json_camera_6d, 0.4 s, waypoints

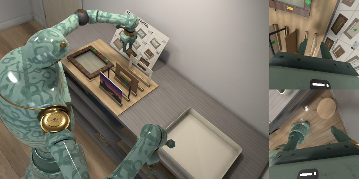R 36 288 924, -14 63 76, 37 75 -55, 110. L -48 -269 1481, -13 64 76, 70 -48 53, 45. Base. Camera 1162, 13 -64 -76
{"right": {"position": [0.036, 0.288, 0.924], "rotation": [0.919, -0.208, 0.334, 0.370, 0.748, -0.551], "gripper": 0.110}, "left": {"position": [-0.048, -0.269, 1.481], "rotation": [-0.701, -0.602, 0.383, 0.701, -0.482, 0.525], "gripper": 0.045}, "base": [0.000, 0.000, 0.000]}

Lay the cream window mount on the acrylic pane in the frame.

{"right": {"position": [0.036, 0.288, 0.924], "rotation": [0.919, -0.208, 0.334, 0.370, 0.749, -0.550], "gripper": 0.110}, "left": {"position": [0.018, -0.228, 1.462], "rotation": [-0.701, -0.600, 0.386, 0.702, -0.484, 0.523], "gripper": 0.045}, "base": [0.000, 0.000, 0.000]}
